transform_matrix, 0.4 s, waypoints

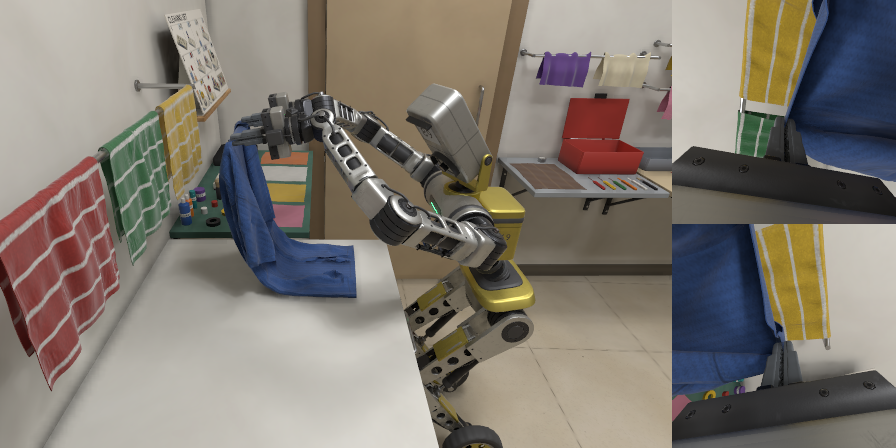R 642 -47 1209, 98 -2 -18, 18 0 98, 2. L 645 113 1210, 99 -2 -17, -17 0 -99, 3. Base. Camera 472 1110 1526, -6 -88 -48, -100 5 2
right matrix: 0.016 0.177 0.984 0.642 1.000 0.003 -0.017 -0.047 -0.006 0.984 -0.177 1.209; gripper: 0.002
left matrix: -0.021 -0.171 0.985 0.645 -1.000 0.003 -0.021 0.113 0.000 -0.985 -0.171 1.210; gripper: 0.003
base: 0.000 0.000 0.000

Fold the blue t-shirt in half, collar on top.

right matrix: 0.017 0.176 0.984 0.642 1.000 0.003 -0.018 -0.047 -0.006 0.984 -0.176 1.209; gripper: 0.000
left matrix: -0.021 -0.169 0.985 0.645 -1.000 0.004 -0.021 0.113 0.000 -0.986 -0.169 1.210; gripper: 0.000
